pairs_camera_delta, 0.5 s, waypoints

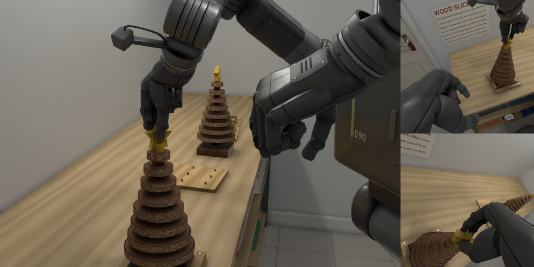R -75 -4 792, -2 96 28, -45 -26 85, 9, tips 15 35 124, 23 59 125, 6 59 125, -10 43 56, -22 42 51. L 102 18 526, 6 77 64, 99 5 -15, 20, tips 15 -22 124, 15 -71 126, 7 -43 74, -10 -40 66, -22 -39 60. Base. Camera 432, 1 -96 -27

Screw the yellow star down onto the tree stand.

R: position x=+1 y=+0 z=+1 rotation rx=+0.0 ry=+1.5 rz=+0.4 grip=+8 thumb thumb_x=+0 thumb_y=-5 thumb_z=+0 index index_x=+0 index_y=+4 index_z=+0 middle middle_x=+0 middle_y=+5 middle_z=+0 ring ring_x=+0 ring_y=+0 ring_z=+0 little little_x=+0 little_y=+0 little_z=+0 | L: position x=+1 y=-1 z=+1 | base forward=+0 left=+0 turn_left=+0.0
